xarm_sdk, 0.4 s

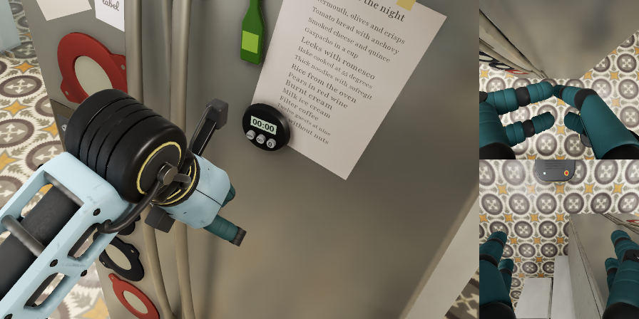R 347 39 1523, 0 0 -100, 0 100 0, 112, tips 19 -66 131, 19 66 131, -19 66 131, -19 -66 131. L 404 458 1476, 56 2 -83, 1 -100 -2, 0, tips 1 0 133, 19 -13 106, -19 -12 106, -19 13 106. Camera 102 257 1876, 65 36 -67, 52 -85 5
right.set_servo_cartesian([346.6, 39.3, 1522.7, -179.9, -0.1, 180.0])
right.set_gripper_position(850)
right.move_thumb(18.6, -65.8, 131.2)
right.move_index(18.6, 65.7, 131.2)
right.move_middle(-18.6, 65.7, 131.2)
right.move_ring(-18.6, -65.7, 131.2)
left.set_servo_cartesian([403.8, 458.1, 1476.4, -178.5, -34.1, -0.3])
left.set_gripper_position(0)
left.move_thumb(0.9, -0.3, 132.5)
left.move_index(18.6, -12.8, 105.5)
left.move_middle(-18.6, -12.4, 105.6)
left.move_ring(-18.6, 12.8, 105.6)

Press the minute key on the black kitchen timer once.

right.set_servo_cartesian([346.7, 39.9, 1522.7, -179.9, 0.0, 180.0])
left.set_servo_cartesian([457.8, 486.3, 1453.6, -176.2, -55.0, -2.0])
left.move_thumb(0.9, -0.7, 131.9)
left.move_middle(-18.6, -12.7, 106.2)
left.move_ring(-18.6, 13.1, 105.8)
